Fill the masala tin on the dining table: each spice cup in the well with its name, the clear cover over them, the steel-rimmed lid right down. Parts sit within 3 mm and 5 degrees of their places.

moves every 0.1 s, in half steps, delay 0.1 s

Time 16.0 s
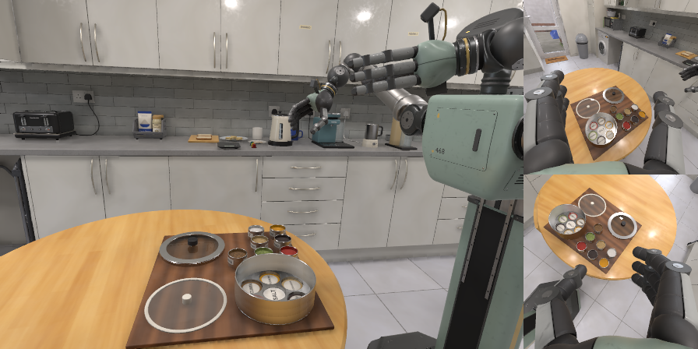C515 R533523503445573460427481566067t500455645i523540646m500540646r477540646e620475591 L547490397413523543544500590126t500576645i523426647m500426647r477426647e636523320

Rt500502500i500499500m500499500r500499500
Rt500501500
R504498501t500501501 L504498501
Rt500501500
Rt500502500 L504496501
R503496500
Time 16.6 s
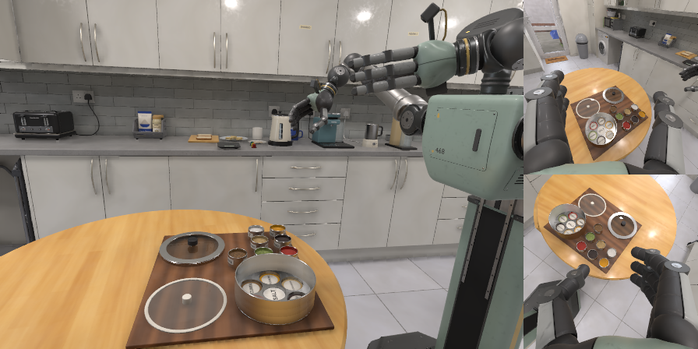C515 R534523503445574460427481566061t500459645i523538646m500538646r477538646e620475591 L547490398413523543544500590126t500576645i523426647m500426647r477426647e636523320

hold
R503498500 L503500500
B505505500
B514513500
B524521500
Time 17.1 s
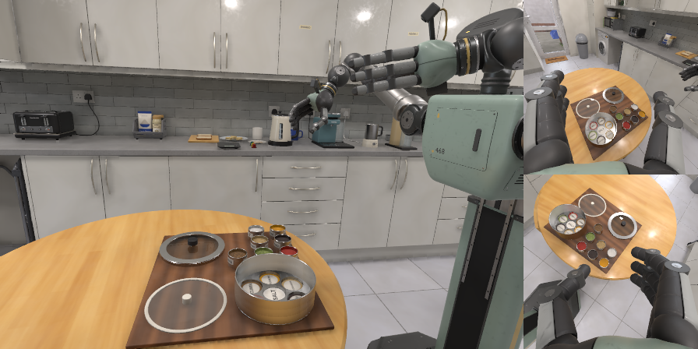C515 R534523503445573460427481566061t500460645i523538646m500538646r477538646e620475590 L547490398413523543544500590126t500576645i523426647m500426647r477426647e635523319

B532529500
B539535500
B544540500
B547541500
B548542499
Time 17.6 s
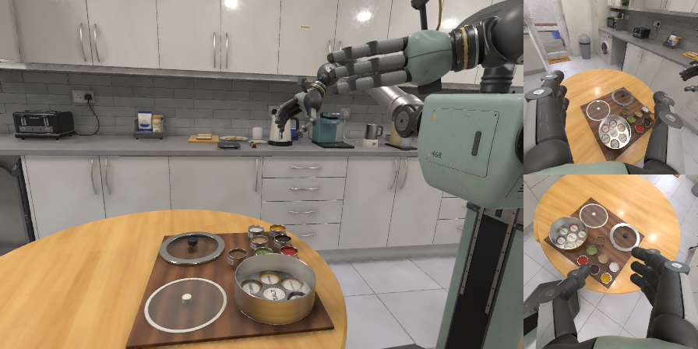C515 R519523483445574460427481566061t500460645i523538646m500538646r477538646e605475570 L533490377413523543544500590126t500576645i523426647m500426647r477426647e621523300

B547542499
B543539500
B539535500
B532529500
B525523500
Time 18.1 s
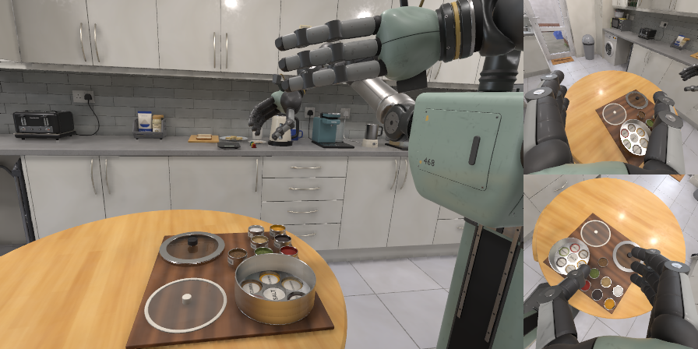C515 R499523456445574460427481566061t500460645i523538646m500538646r477538646e586475545 L513490351413523543544499590126t500576645i523426647m500426647r477426647e601523274

B516515500
B507506500
hold
hold
hold
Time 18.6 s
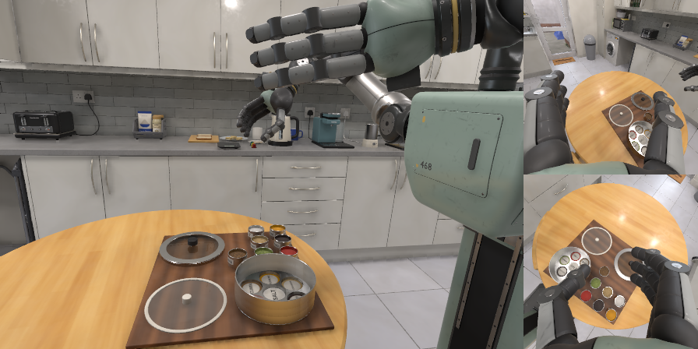C515 R494523448445574460427481566061t500460645i523538646m500538646r477538646e580475537 L507490343413523543544500590126t500576645i523426647m500426647r477426647e595523266

hold
hold
hold
hold
hold
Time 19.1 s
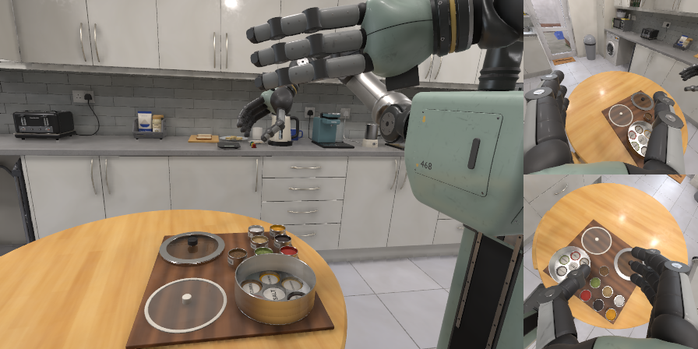C515 R493523449445574460427481566061t500460645i523538646m500538646r477538646e580475536 L507490343413523543544500590126t500576645i523426647m500426647r477426647e595523266

hold
R500500503500502500500
R497502509499504499500
R496504516496506499500
R496506521496510499500e509506505
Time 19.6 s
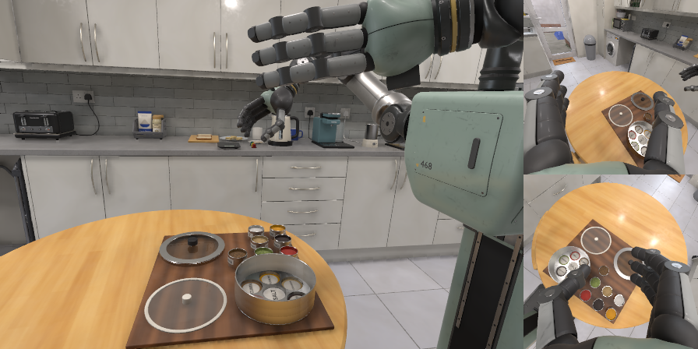C515 R493524450445574460428482567061t500460645i523538646m500538646r477538646e580475537 L507490343413523543544500590126t500576645i523426647m500426647r477426647e595523266

R495508528496514499500e511502505
R494510533494516497500e510508507 L503498500
R493516537493518496500e510516510
R491520541491522495500e510520512
R492522547490524493500e512522514
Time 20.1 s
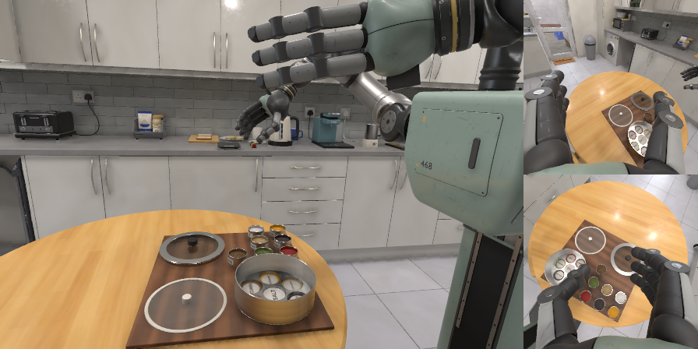C515 R491527457442573464437488576061t500460645i523538646m500538646r477538646e583479539 L507490343413523543544500590126t500576645i523426647m500426647r477426647e595523266

R493526548489524495500e513524512
R494532547489526495500e512528514
R496538545488526492500e509530514
R499542545487528491500e507534512
R500546541485528489500e507534512
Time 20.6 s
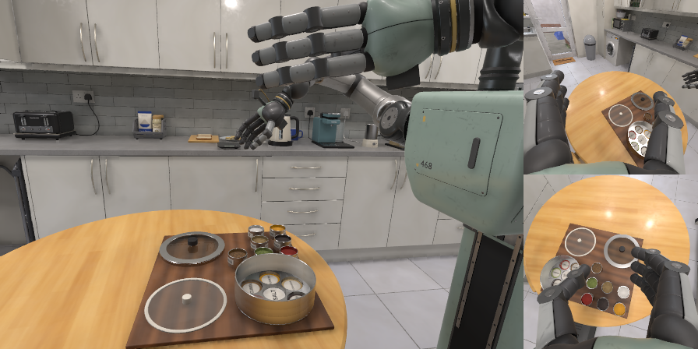C515 R489535470439573470456500590061t500460645i523538646m500538646r477538646e587487544 L507490343413523543544500590126t500576645i523426647m500426647r477426647e595523266

R501552537485528489500e503538511
R504556531485526489500e497542509
R505560524487526488500e493546510
R506564517487526488500e488548507
R507566510488524486500e483548506
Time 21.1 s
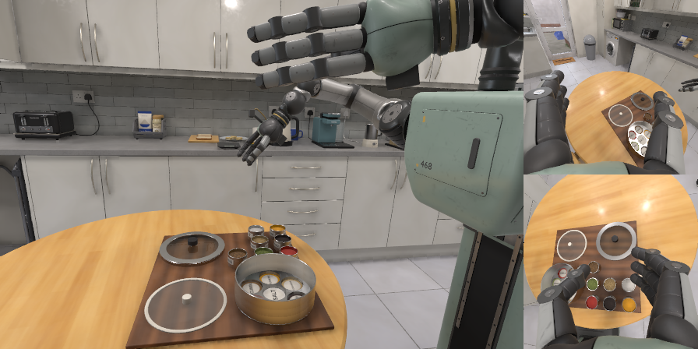C515 R488550480440576475481517597061t500460645i523538646m500538646r477538646e588498547 L507490343413523543544500590126t500576645i523426647m500426647r477426647e595523266

R509566503490522488500e477552504
R510568495491520486500e473552502
R511564488493518488500e469542498
R514564485494516486500e466536495
R513562480495514487500
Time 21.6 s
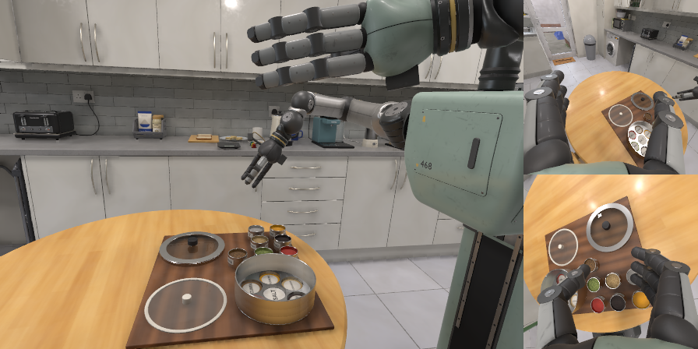C515 R490569480445581479503527596061t500460645i523538646m500538646r477538646e582510547 L507490343413523543544500590126t500576645i523426647m500426647r477426647e595523266

R513558480498514487500
R515554481501512490500e459530489
R515550481504510490500e460518487 Le499500499
R514544483505510491500e458510486 Le497502500
R511538485505508494500e458508483
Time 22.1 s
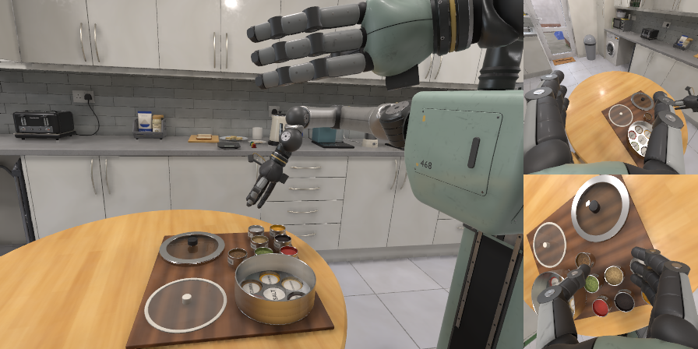C515 R494585475452586484517527595061t500460645i523538646m500538646r477538646e573517545 L507490343413523543544500590126t500576645i523426647m500426647r477426647e595523266

R512538493508508494500e460504484
R511532497510506495500e463498481
R511528500511506497500e463492481
R510526504511506497500e465492481
R507520507511506500500e468490484
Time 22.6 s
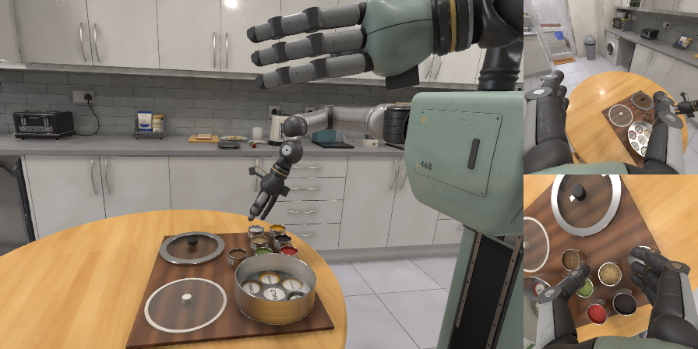C515 R496595473455589494525519595061t500460645i523538646m500538646r477538646e563517541 L507490343413523543544500590126t500576645i523426647m500426647r477426647e595524266

R506516511513506501500e468486484
R503510514513504501500e474486484
R502508516511504502500e477484487
R502506518510504501500e480484489
R502502518510504501500e481482488
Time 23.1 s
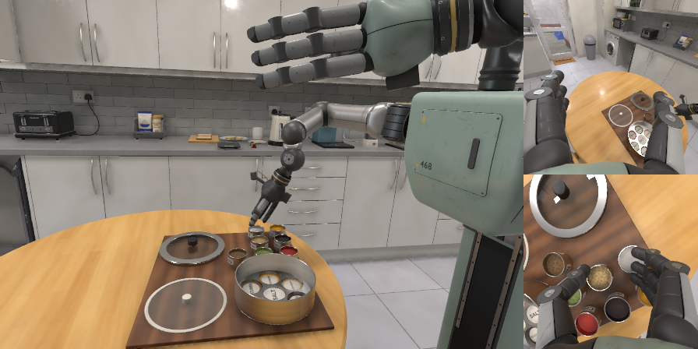C515 R497599476455589506530508595061t500460645i523538646m500538646r477538646e557514537 L507490343413523543544500590126t500576645i523426647m500426647r477426647e595524266

R502502516509504503500e483486489
R500500514509504503500e485490489
R502500513507502501500e487488491
R500498511506502503500
R500498508
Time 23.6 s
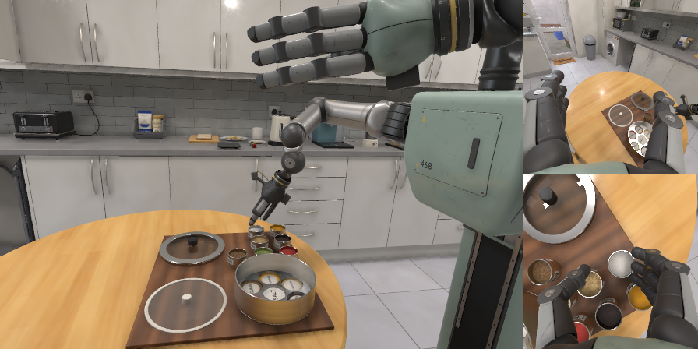C515 R497600481454587515532501595061t500460645i523538646m500538646r477538646e554510535 L507490343413523543544500590126t500576645i523426647m500426647r477426647e595524266

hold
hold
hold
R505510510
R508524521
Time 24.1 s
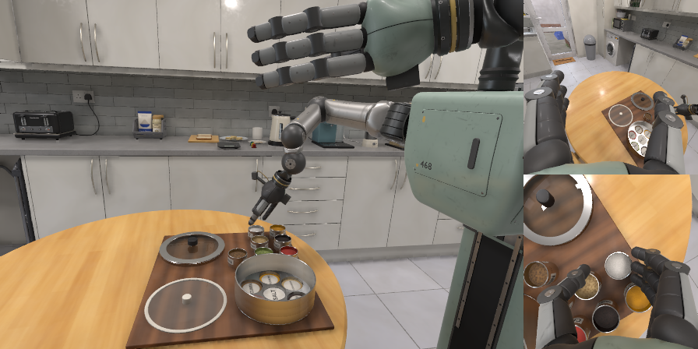C515 R497600482453587516533500594061t500460645i523538646m500538646r477538646e554510535 L507490343413523543544500590126t500576645i523426647m500426647r477426647e595524266

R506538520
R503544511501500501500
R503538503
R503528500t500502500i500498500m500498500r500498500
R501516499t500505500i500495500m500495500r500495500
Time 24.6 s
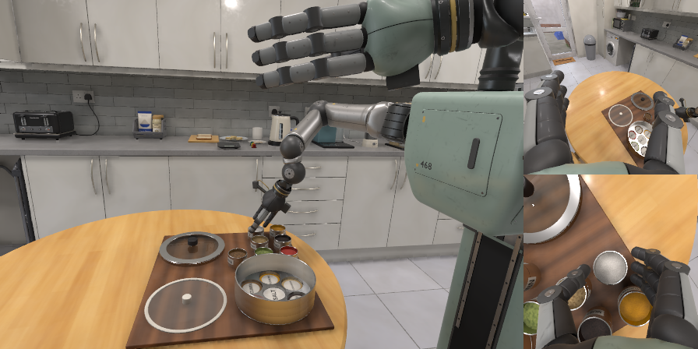C515 R498609486453587517533499594061t500460645i523538646m500538646r477538646e556514536 L507490343413523543544500590126t500576645i523426647m500426647r477426647e595524266

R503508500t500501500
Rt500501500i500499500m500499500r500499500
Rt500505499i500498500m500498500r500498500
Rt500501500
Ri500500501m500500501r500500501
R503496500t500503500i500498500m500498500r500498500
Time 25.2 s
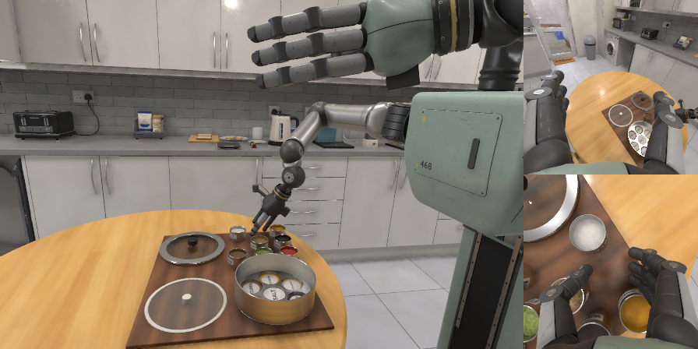C515 R497612485453586517533500594052t500464645i523533647m500533647r477533647e555515536 L507490343413523543544500590126t500576645i523426647m500426647r477426647e595524266

R503480500t500501500i500499500m500499500r500499500
R500460500t500505499i500497499m500497499r500497499
R487440496t500501500i500499500m500499500r500499500
R474436495
R452464490t500498500i500502500m500502500r500502500
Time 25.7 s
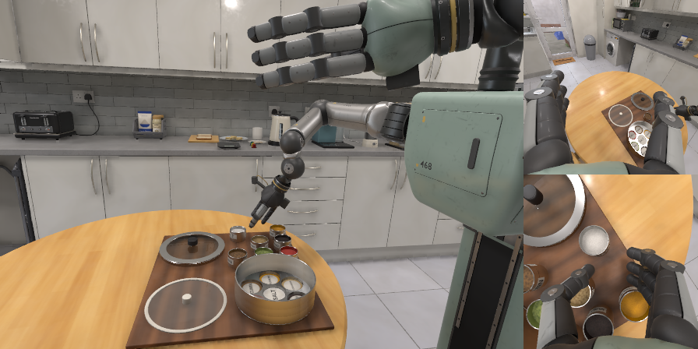C515 R496603485452586517533500595048t500466644i523532646m500532646r477532646e556513537 L507490343413523543544500590126t500576645i523426647m500426647r477426647e595524266

R435498488t500495500i500505500m500505500r500505500
R442514489499500499500t500494500i500507500m500507500r500507500
R460512493
R481504496t500496500
hold
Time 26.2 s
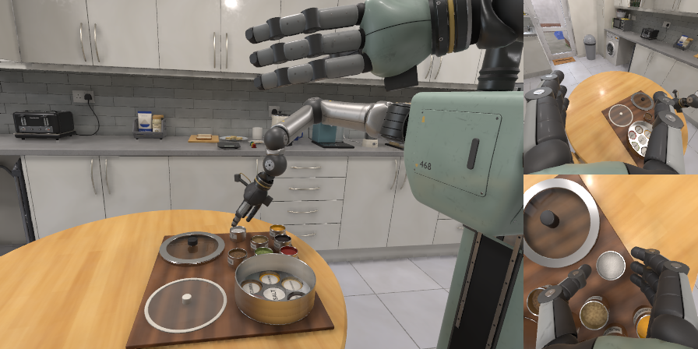C515 R482603483453587516533500594059t500461645i523538647m500538647r477538647e549511532 L507490343413523543544500590126t500576645i523426647m500426647r477426647e595524266

hold
hold
R500520500501500501500
R501540501
R501542501
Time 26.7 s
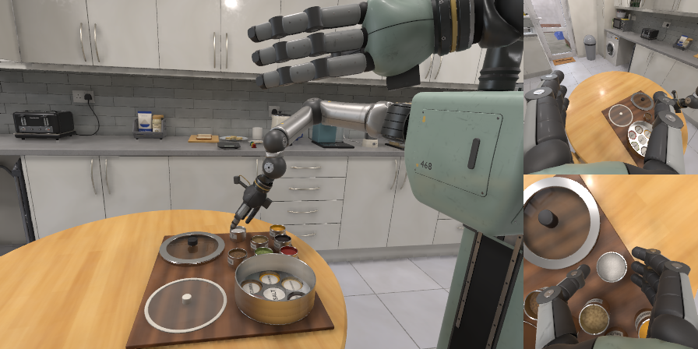C515 R482606483453587517533500594062t500459645i523539647m500539647r477539647e548512531 L507490343413523543544500590126t500576645i523426647m500426647r477426647e595524266

R501532501t500502500i500498500m500498500r500498500
R503520500t500505500i500495500m500495500r500495500
R503510500
Rt500505500i500495500m500495500r500495500
Rt500502500i500499500m500499500r500499500
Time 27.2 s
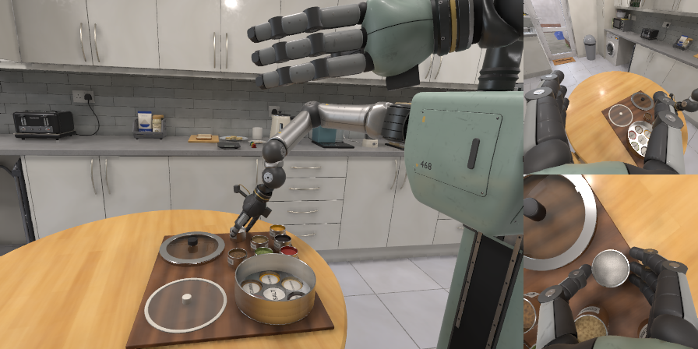C515 R482612483453587517533500594054t500463645i523535647m500535647r477535647e547515530 L507490343413523543544500590126t500576645i523426647m500426647r477426647e595524266

Rt500504500i500499500m500498500r500499500
hold
R503494500t500504500i500498500m500497500r500498500
R503474500
R501450499i500498500m500495500r500498500
R504424496t500503500i500498500r500498500
R508408486m500495499
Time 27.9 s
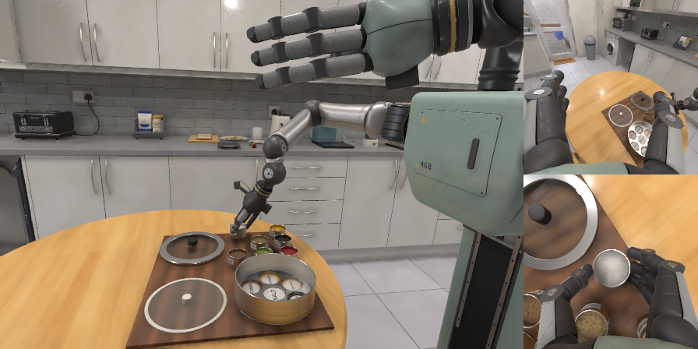C515 R482607483453587517533500594052t500465645i523532647m500535647r477532647e548513531 L507490343413523543544500590126t500576645i523426647m500426647r477426647e595524266

R518422457t500504500m500495499e474464475
R530448427e447452448
R537476408m500496499e429436420
R539492402t500503500e425438402
R542498402e428438386
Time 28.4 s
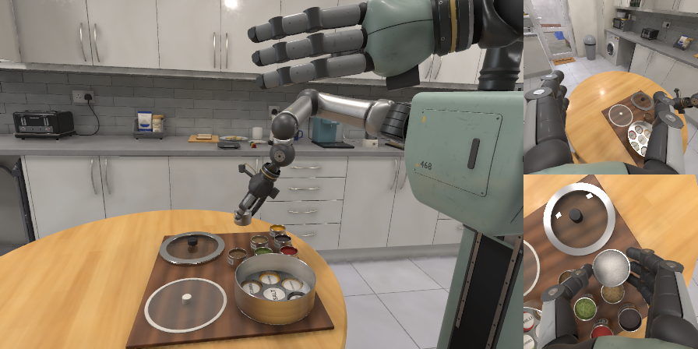C515 R487591469452586516533500594052t500465645i523531647m500535647r477531647e540502522 L507490343413523543544500590126t500576645i523426647m500426647r477426647e595524266

R545500402t500502500m500496500e436438375
R541498404t500502499i500501500e449442367
R542498402m500497500r500501500e461442360
R542498402t500501499e475446354
R541498401t500502500e487458359
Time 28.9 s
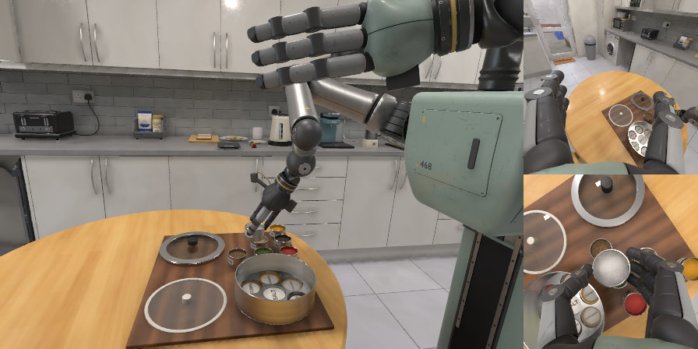C515 R498591442452586517533500594052t500465645i523531647m500535647r477531647e524485488 L507490343413523543544500590126t500576645i523426647m500426647r477426647e595524266

R541498404t500503500i500499500m500495499r500499500e496476370
R541500404500500497500t500504500e510476372
R539508408e513490381
R534520420t500504499e508514401
R522544450t500503499m500496499
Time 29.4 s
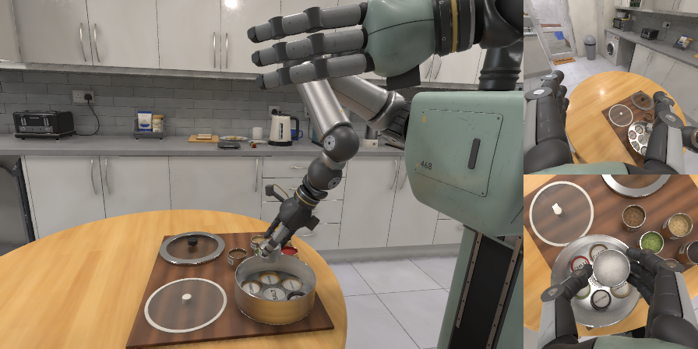C515 R508592415453586517533499594052t500465645i523531647m500534647r477531647e524477451 L507490343413523543544500590126t500576645i523426647m500426647r477426647e595524266

R511564480
R504562496t500502500
R501548501
R501526501
hold
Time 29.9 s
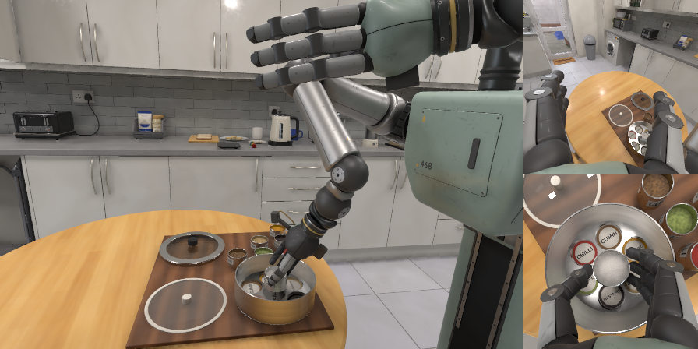C515 R511606408453587517533499594052t500465645i523531647m500534647r477531647e522489439 L507490343413523543544500590126t500576645i523426647m500426647r477426647e595524266

Rt500504500
hold
Rt500503499
hold
R502498504t500502499m500497500
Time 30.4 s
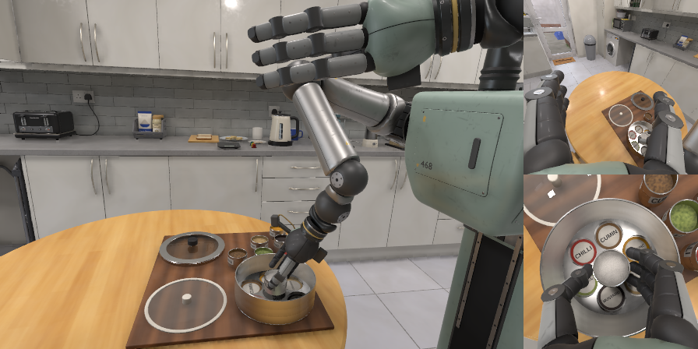C515 R511607408453587517533500594052t500465645i523531647m500534647r477531647e522490439 L507490343413523543544500590126t500576645i523426647m500426647r477426647e595524266

Ri500501500r500501500
R500498503t500503500i500500499m500495500r500500499
R500498503
Rt500504499i500499500r500499500
Rm500495499
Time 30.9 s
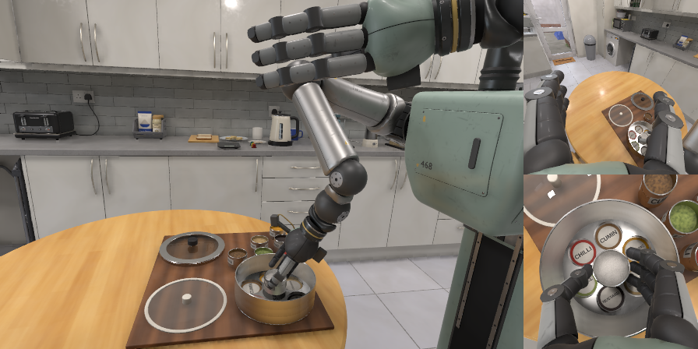C515 R511607408453587517533500594052t500465645i523530646m500534647r477530646e522490439 L507490343413523543544500590126t500576645i523426647m500426647r477426647e595524266

R501502499
R501508496
R501512496t500503500m500496499
R500516500
R500514503t500502500m500498500
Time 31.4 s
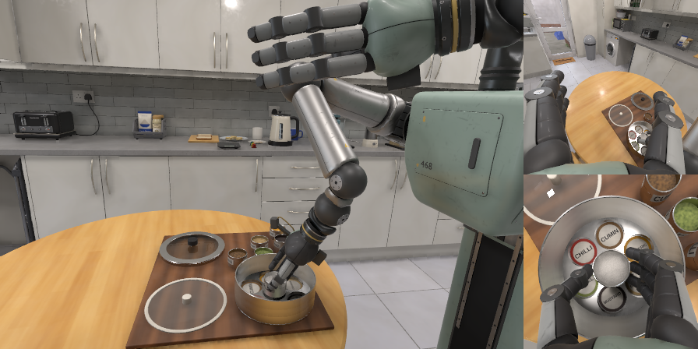C515 R511609407453587517533500594052t500465645i523530646m500535647r477530646e522491438 L507490343413523543544500590126t500576645i523426647m500426647r477426647e595524266

R501506501t500501500m500500501
R503502503t500500499i500501500m500501500r500501500
R502502504t500499500m500501500
Ri500502500m500501500r500502500
Rt500499500i500502500m500502500r500502500
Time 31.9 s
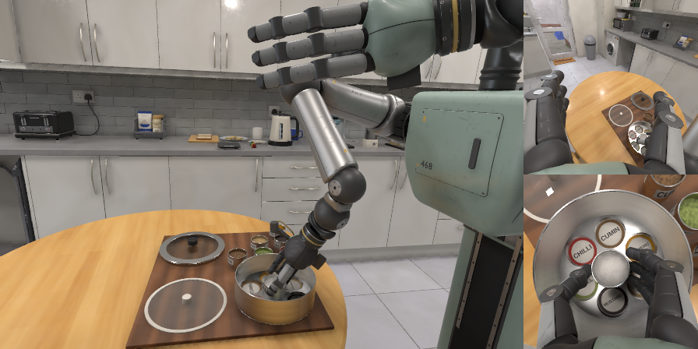C515 R511611407453587517533500594054t500463645i523530646m500535647r477531646e522493437 L507490343413523543544500590126t500576645i523426647m500426647r477426647e595524266

Rt500496500i500505500m500505500r500505500
Rm500503500
R501498501i500505500r500505500
Rt500499500i500504500
Rt500501500m500500499
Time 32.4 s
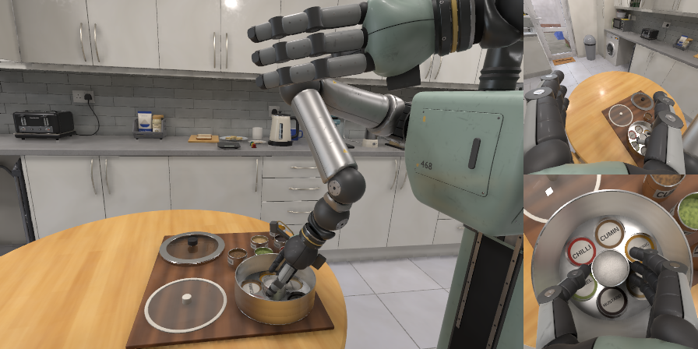C515 R511611407453587517533500594061t500460645i523537646m500539647r477537646e522493437 L507490343413523543544500590126t500576645i523426647m500426647r477426647e595524266

Rt500501500
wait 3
R501476501
R503452503
R503428506499502501500
R505418513500506500500t500499500i500501500r500502500e518436528
R511438541500516500500e521432528
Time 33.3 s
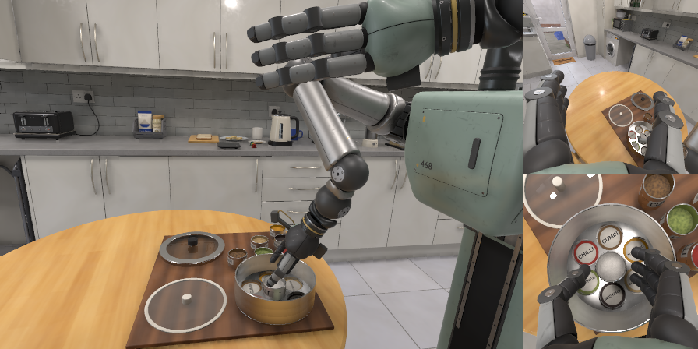C515 R511602408453587517533500594061t500460645i523538646m500539646r477537646e523486441 L507490343413523543544500590126t500576645i523426647m500426647r477426647e595524266

R519472570499526499500e516452526
R524500583499532499500e502482527
R524516586500534497500e490506531
R524524588500536497500
R524524588499536499500
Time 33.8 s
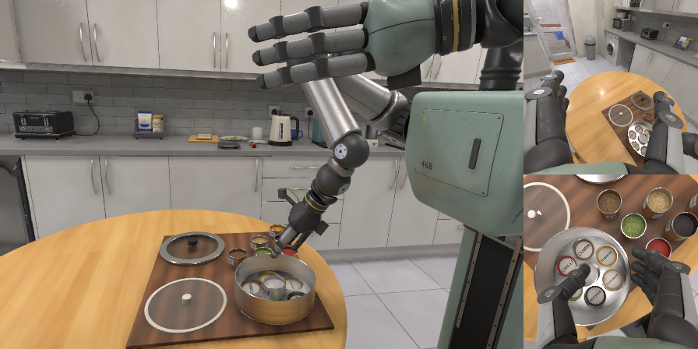C515 R516595425459587526555501584061t500460645i523538646m500539646r477539646e525477449 L507490343413523543544500590126t500576645i523426647m500426647r477426647e595524266

R526522587499534499500
R524520580499530499500
R519516564501526499500
R513512545501518499500
R506506522500510500500
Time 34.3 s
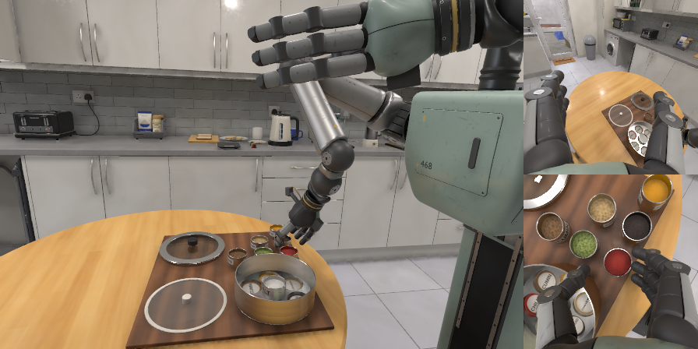C515 R522601446469588536577500564061t500460645i523538646m500539646r477539646e522481461 L507490343413523543544500590126t500576645i523426647m500426647r477426647e595524266

hold
R501498501500500500500
hold
R501502501
R501520499
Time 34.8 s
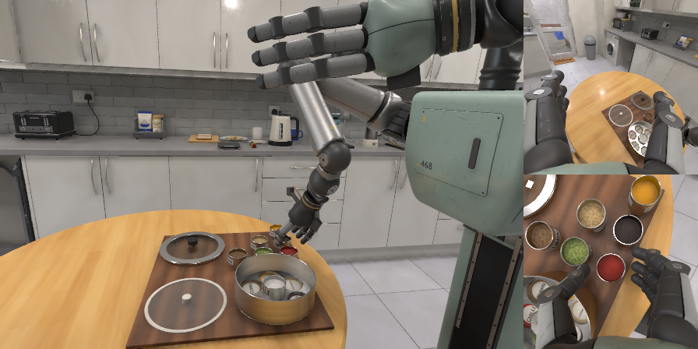C515 R522602449471588537579500561061t500460645i523538646m500539646r477539646e521482463 L507490343413523543544500590126t500576645i523426647m500426647r477426647e595524266

R503538497499498499500e491530480
R503542497
R501534499t500502500i500498500m500498500r500498500
R503522503500500500500t500505500i500495500m500495500r500495500
R503510503
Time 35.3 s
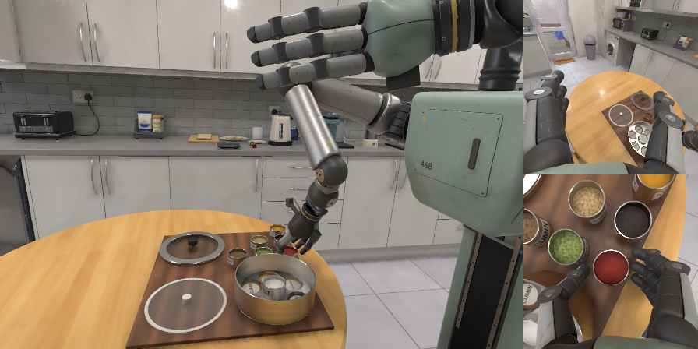C515 R522611448471588537579500562060t500460645i523538646m500538646r477538646e519489459 L507490343413523543544500590126t500576645i523426647m500426647r477426647e595524266

Rt500505500i500495500m500495500r500495500
R501500501t500502500i500499500m500499500r500499500
Rt500503499m500499500
hold
R501496501t500504500i500499500m500496500r500499500
R501474501
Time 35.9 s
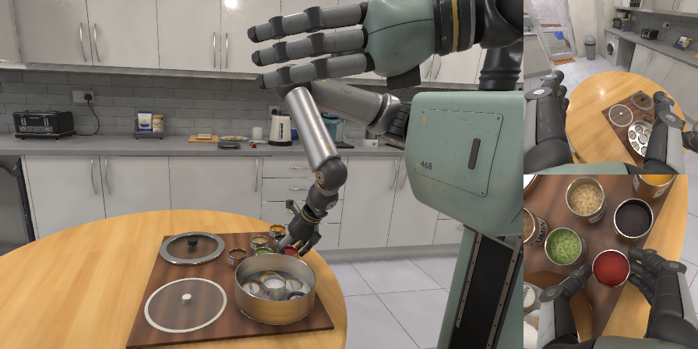C515 R523612448471588537579500562054t500464645i523534646m500536647r477534646e519490459 L507490343413523543544500590126t500576645i523426647m500426647r477426647e595524266

R501448501t500503500
R501420499500498500500i500498500r500498500
R498406493500492500500t500504499m500495499
R491426478500480500500
R482456461500470500500e521460495
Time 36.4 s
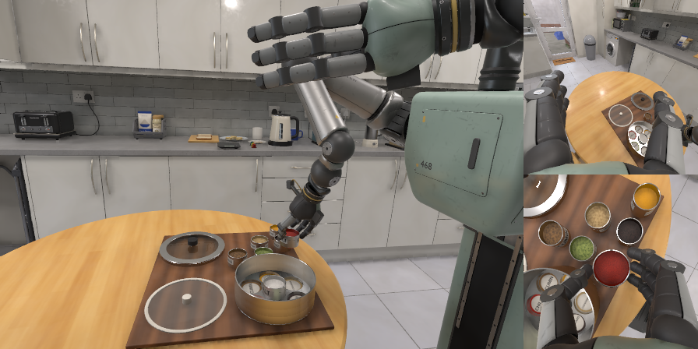C515 R522594447470588535576500565053t500465645i523532646m500536647r477532647e524477464 L507490343413523543544500590126t500576645i523426647m500426647r477426647e595524266

R476480453501464501500
R477494451500462500500
R479500453500462500500
R479498453499462501500
R479498453499462501500
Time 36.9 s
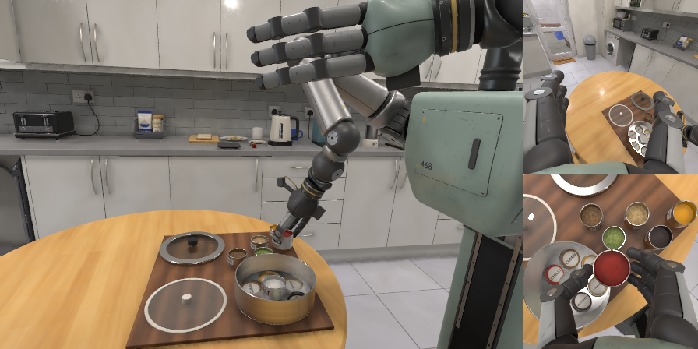C515 R515591433460588524550499587053t500465645i523531646m500536647r477532647e527472461 L507490343413523543544500590126t500576645i523426647m500426647r477426647e595524266

R479498453499462501500
R477500451500462500500
R477498451500462500500
R477498454499462501500
R477498454497462500500e487526529
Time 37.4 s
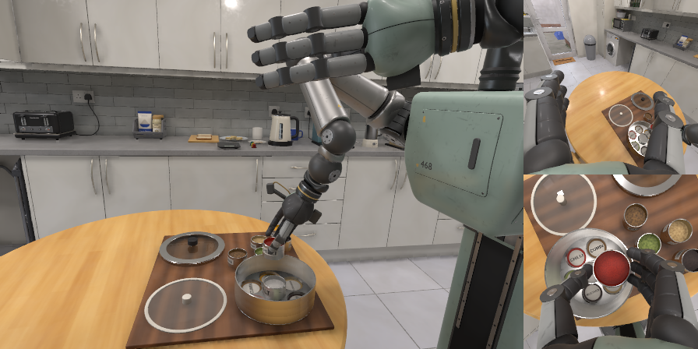C515 R509591419454588508516499599053t500465645i523531646m500536647r477532647e526473461 L507490343413523543544500590126t500576645i523426647m500426647r477426647e595524266

R477498454497462500500e486530533
R477498454499462501500e491522522
R477498451500462500500e493514516
R479498453500462500500e495514514
R477510454499464501500e491520513
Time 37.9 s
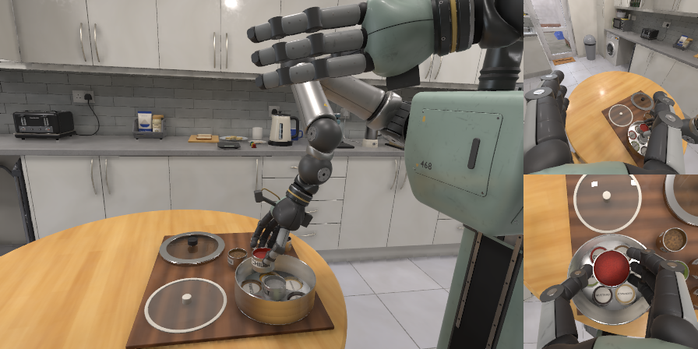C515 R502591405454588491481500598053t500465645i523531646m500536647r477532647e523478466 L507490343413523543544500590126t500576645i523426647m500426647r477426647e595524266

R480526460499468501500e488530507
R488548475499478501500e480550503
R497568492e473574505
R500566500499498499500e477570504
R500552503
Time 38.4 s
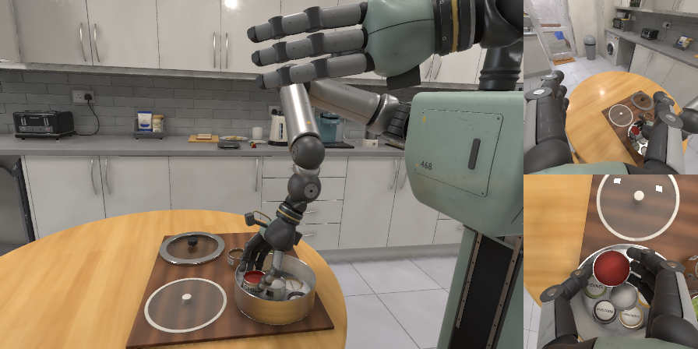C515 R498603398457588482462500592053t500465645i523531646m500536647r477532647e519489468 L507490343413523543544500590126t500576645i523426647m500426647r477426647e595524266

R503528503
hold
hold
hold
R502500504
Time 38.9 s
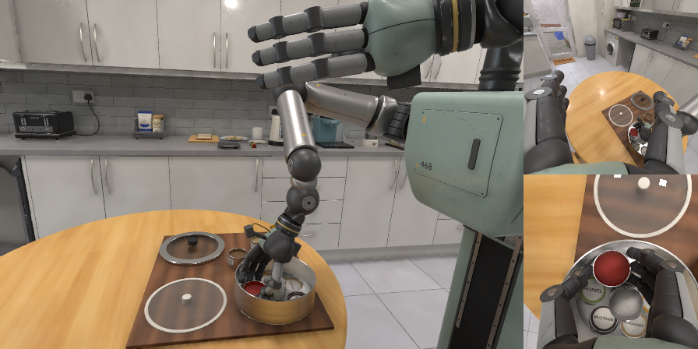C515 R498608398457588482462500592053t500465645i523531646m500536647r477532647e517496467 L507490343413523543544500590126t500576645i523426647m500426647r477426647e595524266

R503502506
R503506506e497512503
R503510503t500502500e496520507
R501508501t500501500m500498500e496520504
R501504501t500499500m500501500
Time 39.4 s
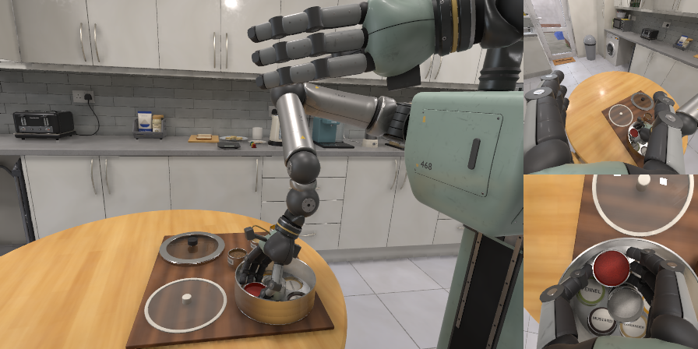C515 R499610398457589482462500592053t500464645i523531646m500535646r477532647e517498468 L507490343413523543544500590126t500576645i523426647m500426647r477426647e595524266

Ri500501500r500501500
Rt500499500i500502500m500502500r500502500
Rm500502500
Rt500498500i500503500m500503500r500503500
Rt500498500i500503500m500502500r500503500
Rt500498500m500501500
Rt500499500i500502500m500499500r500502500
